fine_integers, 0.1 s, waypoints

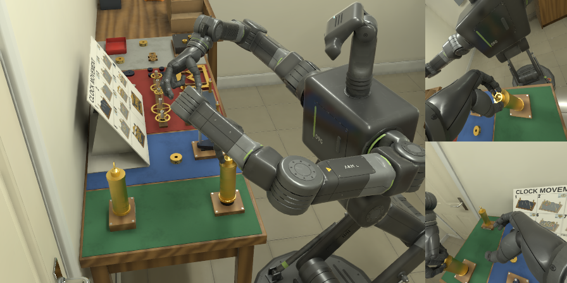R 414 -263 263, 15 75 -64, 98 -19 0, 62, tips 15 8 125, 24 85 126, 7 85 125, -10 40 66, -21 39 59. L 375 -46 177, -1 0 -100, 97 23 -1, 20, tips 14 -27 124, 24 -63 125, 6 -62 124, -10 -43 56, -22 -42 51. Base. Camera 795 825 969, -31 -73 -61, -92 40 0
41389,-26300,26268,-18884,-15504,-8799,6222,1464,790,12469,2355,8515,12557,677,8509,12549,-978,4007,6571,-2111,3875,5915,37475,-4586,17732,-19482,-24622,106,1987,1413,-2738,12432,2367,-6253,12505,576,-6197,12430,-1045,-4264,5597,-2186,-4185,5109,0,0,0

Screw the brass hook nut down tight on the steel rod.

41395,-26265,26283,-18892,-15506,-8794,6232,1469,789,12470,2352,8535,12557,673,8528,12551,-989,4009,6493,-2100,3892,5827,37517,-4483,17731,-15579,-27257,8,2121,1485,-2723,12431,2377,-6466,12519,576,-6420,12445,-1068,-4298,5576,-2121,-4110,5137,22,52,1
